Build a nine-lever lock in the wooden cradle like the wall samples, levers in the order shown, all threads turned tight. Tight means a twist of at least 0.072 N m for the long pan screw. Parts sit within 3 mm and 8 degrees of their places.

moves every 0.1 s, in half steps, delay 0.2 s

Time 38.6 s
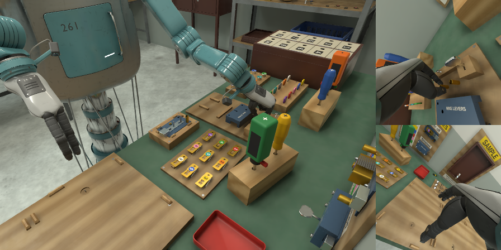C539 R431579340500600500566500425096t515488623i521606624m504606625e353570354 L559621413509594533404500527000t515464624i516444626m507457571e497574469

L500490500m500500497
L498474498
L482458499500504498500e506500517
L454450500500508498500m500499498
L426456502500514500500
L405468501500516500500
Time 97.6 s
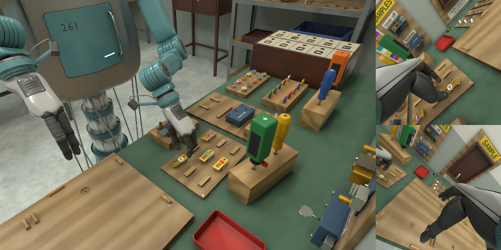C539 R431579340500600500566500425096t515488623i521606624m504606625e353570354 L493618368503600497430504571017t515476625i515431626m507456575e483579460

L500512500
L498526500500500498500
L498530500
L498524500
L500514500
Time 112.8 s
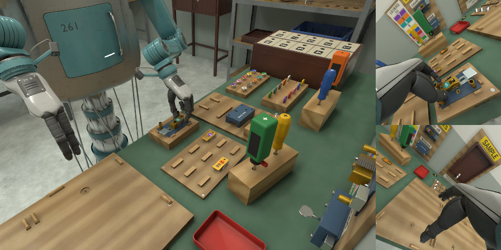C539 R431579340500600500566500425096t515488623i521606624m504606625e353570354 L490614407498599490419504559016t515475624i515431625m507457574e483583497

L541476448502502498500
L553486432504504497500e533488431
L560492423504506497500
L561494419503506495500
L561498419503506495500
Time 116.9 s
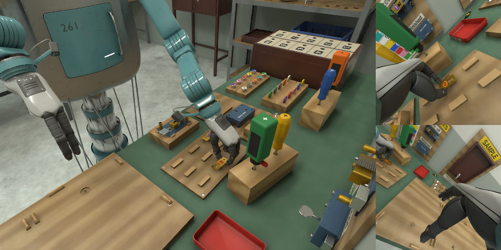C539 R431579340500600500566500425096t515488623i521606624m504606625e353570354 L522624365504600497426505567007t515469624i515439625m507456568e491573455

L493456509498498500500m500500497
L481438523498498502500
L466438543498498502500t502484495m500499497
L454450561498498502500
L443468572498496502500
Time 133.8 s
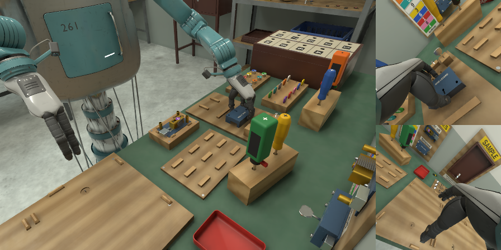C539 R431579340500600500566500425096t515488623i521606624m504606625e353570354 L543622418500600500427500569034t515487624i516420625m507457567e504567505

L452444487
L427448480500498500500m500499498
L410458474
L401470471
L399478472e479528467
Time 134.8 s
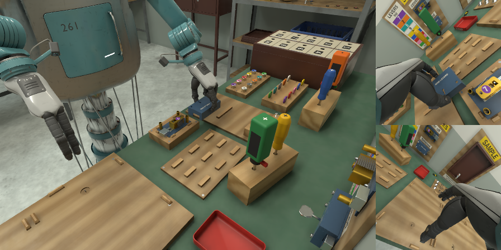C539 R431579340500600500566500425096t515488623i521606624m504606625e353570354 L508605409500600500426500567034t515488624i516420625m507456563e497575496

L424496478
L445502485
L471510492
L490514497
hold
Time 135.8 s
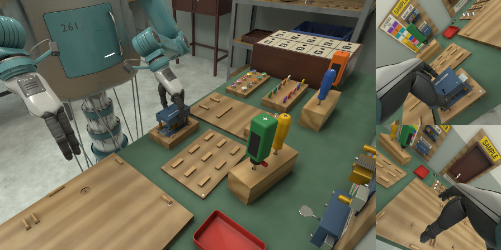C539 R431579340500600500566500425096t515488623i521606624m504606625e353570354 L485607403500600500426500567034t515488624i516420625m507456563e486583486

L500512500
hold
L500502500
hold
hold
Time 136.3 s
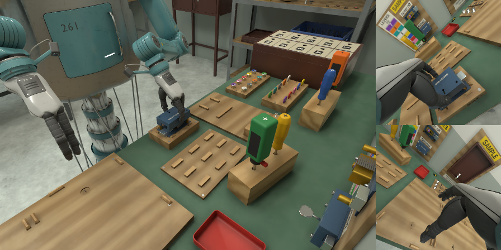C539 R431579340500600500566500425096t515488623i521606624m504606625e353570354 L485610403500600501425500566034t515488624i516420625m507456563e485583487

hold
L500510500
L500522500
L500526500
L500522500
L500512500500500498500
hold
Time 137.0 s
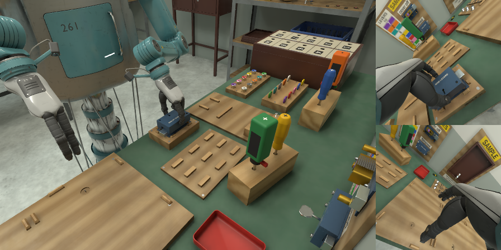C539 R431579340500600500566500425096t515488623i521606624m504606625e353570354 L484614403500600501425500566034t515488624i516420625m507456563e484584488

hold
L500502500t501486498i501513498
Lt500495500i500504500
Lt500501500i500499500
Lt500502500i500499500
Lt500502500i500499500
Lt500502500i500498500
Lt500505500i500495500m500500502
Li500494500m500501506
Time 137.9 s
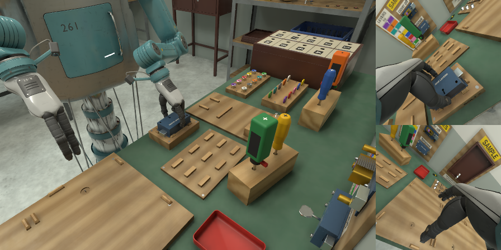C539 R431579340500600500566500425096t515488623i521606624m504606625e353570354 L485616403501600501425500566038t515490624i515418625m507456563e484584488

Lt500503500i500496500m500500506
Lm500500506
Lm500500506
hold
hold
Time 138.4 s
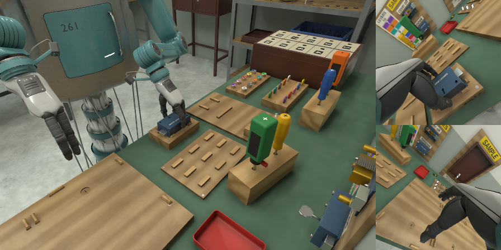C539 R431579340500600500566500425096t515488623i521606624m504606625e353570354 L484616403501600501425500566045t515494624i515412625m507456570e484584488

L500484500e509496495
L500470500
L500466500
L500474500
hold
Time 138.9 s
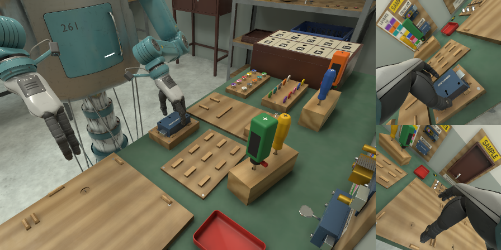C539 R431579340500600500566500425096t515488623i521606624m504606625e353570354 L485612403501600501425501566045t515494624i515412625m507456574e485583487

L500496500
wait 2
Li500499500
Lt500504500i500495500
Lt500510500i500488500
Lt500515499i500487499
Lt500514499i500488498
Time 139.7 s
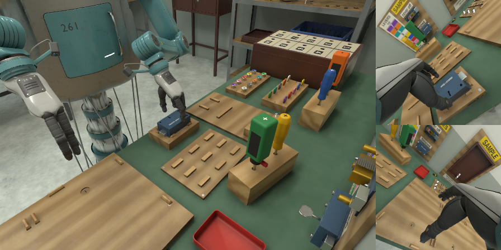C539 R431579340500600500566500425096t515488623i521606624m504606625e353570354 L484609403501600501425500566046t515495624i515411626m507456574e485583486

hold
hold
hold
hold
hold
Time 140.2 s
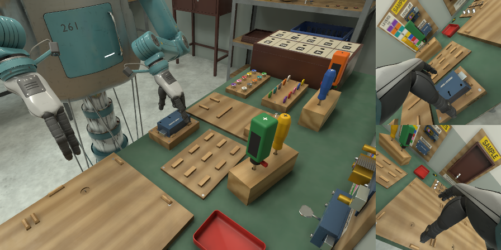C539 R431579340500600500566500425096t515488623i521606624m504606625e353570354 L484609403501600501425500566071t515512623i515395624m507456574e485583486

L516488502500502500500t500491501i500505501
L537480505502506498500t500486502i500511502
L568478509502510498500t500485499i500513501
L592484511503516495500t500488493i500514495
L607488513503520494500t500488487i500512490
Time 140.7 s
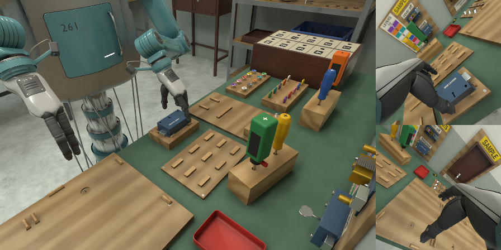C539 R431579340500600500566500425096t515488623i521606624m504606625e353570354 L488607403502600501426501567061t515504624i515400625m507456574e488582487

L609494513503524494500t501489484i501512483
L611496515505526491500t501490488i501510487e560444542
L613496515505528491500t501488493i501510492
L613498515505530491500t501490498i501510498
L611500515505530491500t501489500i501511500
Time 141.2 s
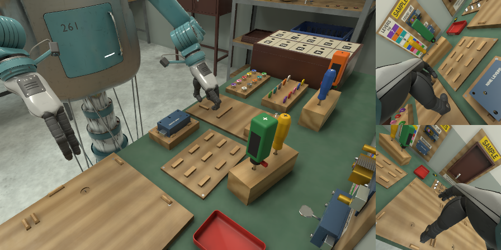C539 R431579340500600500566500425096t515488623i521606624m504606625e353570354 L515604406508600504440502580030t516484609i516422610m507456574e503570496

L611504515505530491500t501493500i501511500
L611506515503530492500t501495500i501505500
L611510515503528492500t501497500i501504500
L609514515505526491500t499503500
L607522515505524491500t500502498i501506498m500500499
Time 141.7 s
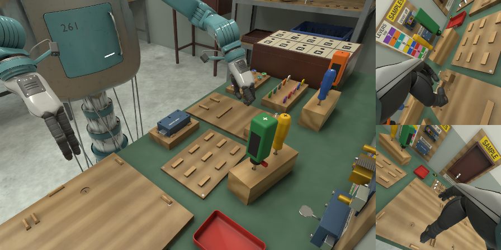C539 R431579340500600500566500425096t515488623i521606624m504606625e353570354 L545605410517598505464502593009t517471607i518437608m507456574e513558501

L601532514503522492500t500499500i500501500m500500501
L578544511503518494500t501496500
L553552507503514495500
L527548504t500499499i500502499m500500499
L510536503t500499500i500499500m499500500
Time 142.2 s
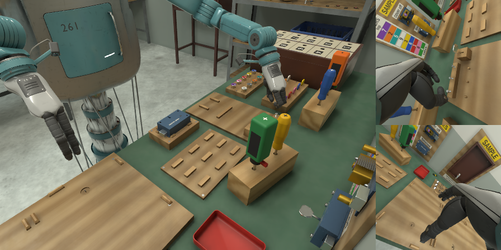C539 R431579340500600500566500425096t515488623i521606624m504606625e353570354 L572612413524597504484500599006t517470607i518440608m507457574e517554493

L500520502t500499500i500499500
hold
hold
hold
hold
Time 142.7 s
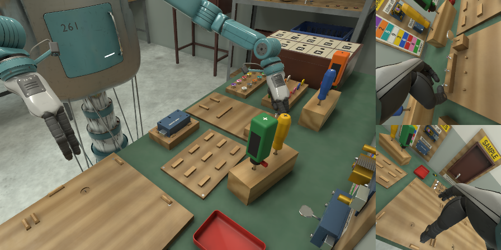C539 R431579340500600500566500425096t515488623i521606624m504606625e353570354 L575619413525597504487500599004t518467606i518439608m506457574e516556488

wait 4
L502512500500502498500
L502524500
L500526500
L500522500
L500512500
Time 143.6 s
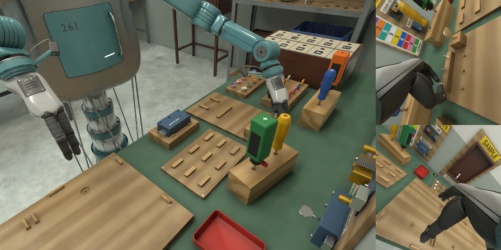C539 R431579340500600500566500425096t515488623i521606624m504606625e353570354 L575622414526597504488500599004t518467606i518439608m506457574e516557487

hold
L500504500500500500500i499500501
Lt500496500i500504501
hold
Lt500496500i500504501
Lt500502500i501505500
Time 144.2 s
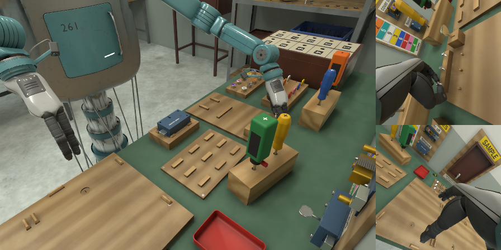C539 R431579340500600500566500425096t515488623i521606624m504606625e353570354 L575624413526597503488500599003t518467606i518440607m506457574e515558486

hold
Li501505500
L498504502t500499499i500500499m501500500
Lt500496498i500502499m501500497
Lt500495498i500502499
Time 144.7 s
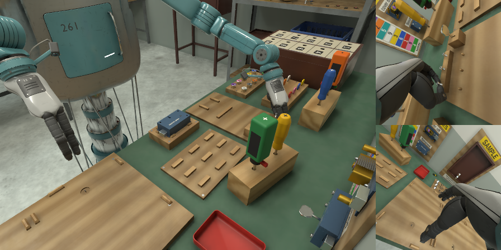C539 R431579340500600500566500425096t515488623i521606624m504606625e353570354 L576624413526597503488500599001t518467607i519445608m506457574e515558485

Lm500500497
Lm500500497
Lm500500497
Li500502500m500500497
L500500500m500500497
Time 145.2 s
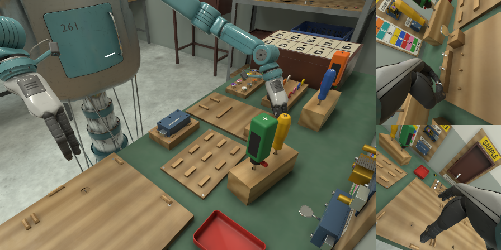C539 R431579340500600500566500425096t515488623i521606624m504606625e353570354 L575624413526597503488500599000t517464605i519447606m507457571e515558486

L500490500t500497499m500500497
L500476500t501497499m500500497
L494460499i501503499m500499498
L482452499498500500500t500498500
L453450496t500498500m500499499
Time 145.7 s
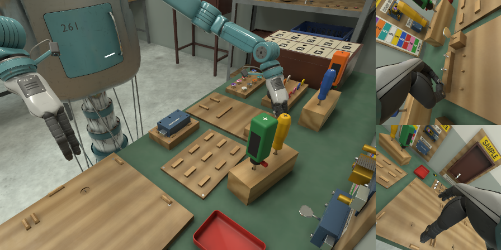C539 R431579340500600500566500425096t515488623i521606624m504606625e353570354 L575621414526597503488500599000t518462605i519448607m507456566e516557487

L424452494496500501500
L404464491496500501500t500498499i500502499
L393476489494500503500
L389486487494500503500
L387492489494502503500t500499500i500501500
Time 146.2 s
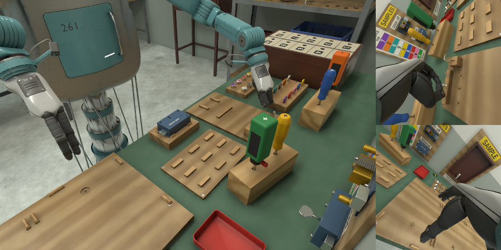C539 R431579340500600500566500425096t515488623i521606624m504606625e353570354 L558610412526597501488503599000t518461605i520449607m507455564e516555499

L387494489492502503500m500501502
L387498489492500503500
L387500489494500503500m500501503
L391502489494500503500
L430500492
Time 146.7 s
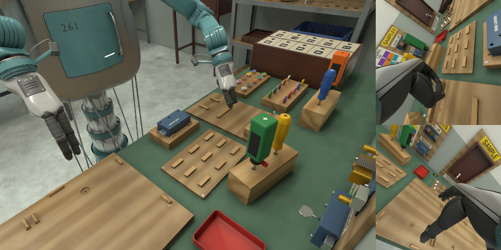C539 R431579340500600500566500425096t515488623i521606624m504606625e353570354 L528608409524597495488508599000t518461605i519449607m507456566e510559508

L473500498
hold
hold
L500500500
hold
hold
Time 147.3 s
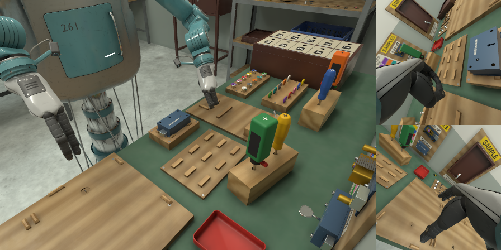C539 R431579340500600500566500425096t515488623i521606624m504606625e353570354 L516608408523597493488510599000t518461605i519449607m507456567e505564508

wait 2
L502500500
L518496501502500498500t500499500i500500499m500500501
L541492504503500494500t500503500i499496500m500500502
L568492507504498487500t500505501i499492501m500500505
L588496508505498481500t500506501i499491501m499500505
L600498508509498477500m499500505
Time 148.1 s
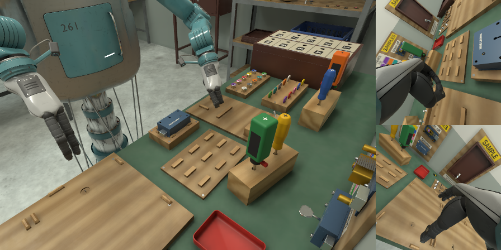C539 R431579340500600500566500425096t515488623i521606624m504606625e353570354 L522607409526596494488509599000t518462606i519447607m507457569e507563508

L604500510510498472500m500500502
L604502510510498470500m500500501
L604506510510500470500
L604512510510498472500
L600518508509498475500
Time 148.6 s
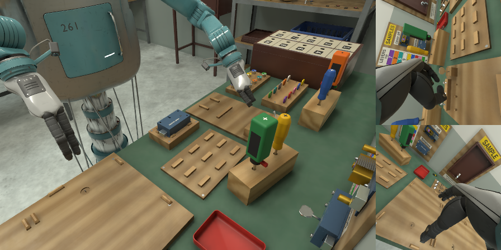C539 R431579340500600500566500425096t515488623i521606624m504606625e353570354 L550607411548588502488504599004t518467607i518439608m506457574e511559505

L582528507507498481500
L559536506506500485500
L531538504503500492500
L510530501
L500516500500500498500
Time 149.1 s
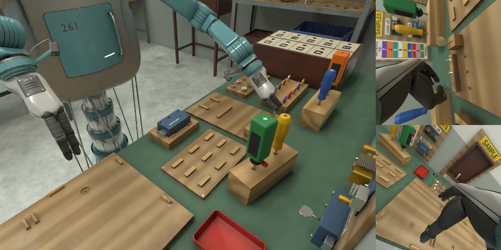C539 R431579340500600500566500425096t515488623i521606624m504606625e353570354 L572613413562578508488499599004t518467607i518439608m506457574e512559499

L500506500
hold
hold
hold
L504510499
L508522499
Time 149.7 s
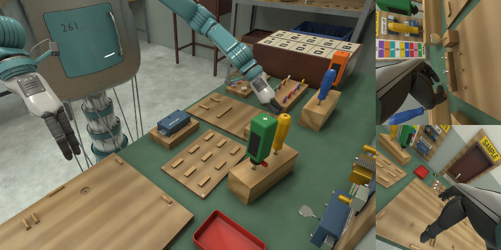C539 R431579340500600500566500425096t515488623i521606624m504606625e353570354 L572616413563577508487499599004t518467607i518439608m506457574e511561497

L510524499
L510520501
hold
L502504500
hold
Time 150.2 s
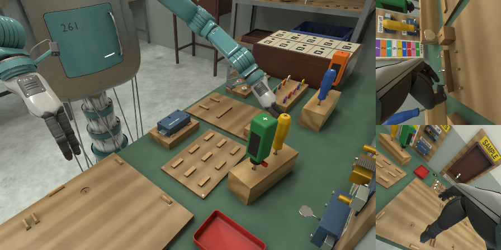C539 R431579340500600500566500425096t515488623i521606624m504606625e353570354 L574620413563577508487499599004t518467607i518439608m506457574e511563495

Lt500495500i500505500
hold
Li500505500
Lt500503500i501506500
hold
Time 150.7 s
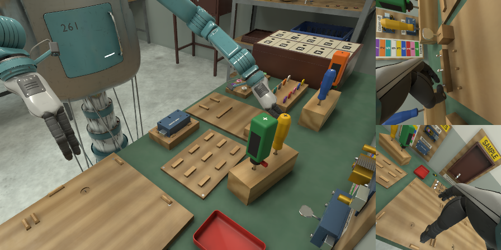C539 R431579340500600500566500425096t515488623i521606624m504606625e353570354 L574621413563577508487500599000t518464607i518442608m506457574e511563495

Lt500502499i500501499
Lt500497498i500502498m500500499
Lt501495498i501503498m500500497
hold
Lm500500497
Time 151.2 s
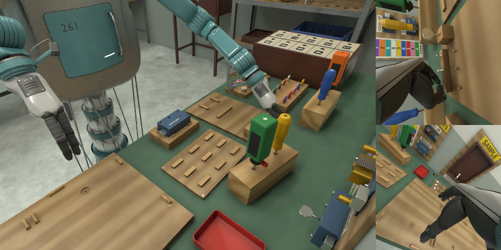C539 R431579340500600500566500425096t515488623i521606624m504606625e353570354 L574621413563577508487500599000t517466606i519446608m506457574e511563495

Li500504498m500500497
Lt500496498m500500497
Lm500500497
hold
Lm500500497
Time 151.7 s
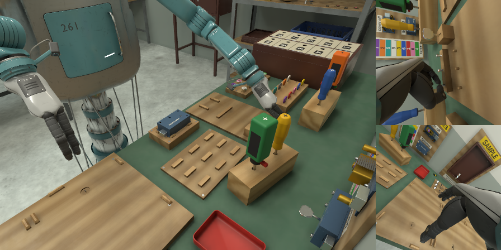C539 R431579340500600500566500425096t515488623i521606624m504606625e353570354 L574621413563577508487500599000t518465606i519446608m506457569e511563495

L500498500
L500488500
L498476500m500499499
L488462500498500502500
L473454498499500506500
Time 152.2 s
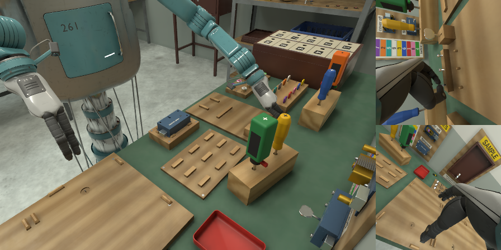C539 R431579340500600500566500425096t515488623i521606624m504606625e353570354 L574619413563577508487499599000t518465606i519446608m506457565e511562495

L447456495497500510500
L418462491494502513500
L400474492492502515500
L396482490492500517500
L396490490493502519500
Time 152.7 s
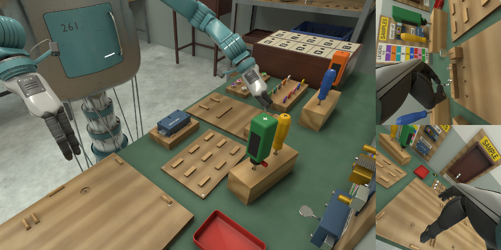C539 R431579340500600500566500425096t515488623i521606624m504606625e353570354 L560609412557582505488502599000t518465606i519446608m506456565e512560501

L395494488491502521500
L396496490491502521500
L394498491491502521500e483514508
L394500491493502521500
L394502491493502521500
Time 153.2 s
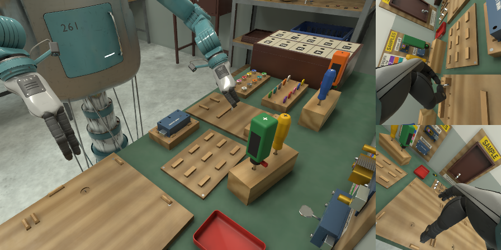C539 R431579340500600500566500425096t515488623i521606624m504606625e353570354 L532607409542591498489508599000t518465606i519446608m506456565e507563506

L398504490493502519500
L402506489494500515500
L414506492496500513500
L430508494497502508500
L457516496497502505500
